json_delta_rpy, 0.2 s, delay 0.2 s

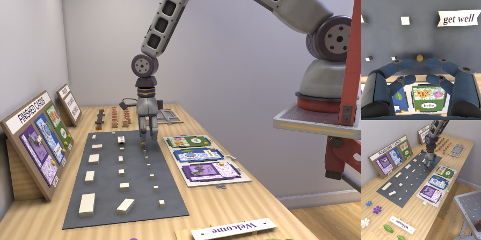R 759 206 27, -1 -1 -100, 67 -74 0, 20, tips 18 -19 131, 18 18 130, -18 18 131, -18 -18 130. Base. Camera 142 1018 351, 50 -83 -24, -86 -52 0

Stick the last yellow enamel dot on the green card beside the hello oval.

{"arm": {"position": {"x": -0.3, "y": 0.3, "z": -2.0}}}
